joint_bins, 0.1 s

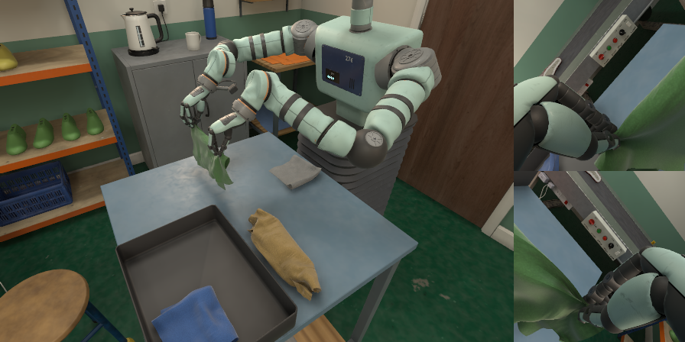R joints 76 50 -55 103 68 -92 90, 611 -118 155, 17 0 -99, 98 9 17, 0, tips 13 31 105, 18 42 105, 3 44 106. L joints 71 35 -43 99 64 -106 90, 610 71 156, 16 -1 -99, -98 7 -16, 0, tips 14 -33 105, 18 -43 106, 5 -41 104. Torso joints 200. Base. Camera 858 672 576, -41 -68 -60, -85 52 -1

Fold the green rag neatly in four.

123 128 126 133 118 129 133 0 128 128 128 128 128 128 128 128 128 122 129 126 134 119 131 130 0 128 128 128 128 128 128 128 128 128 128 128 128 128
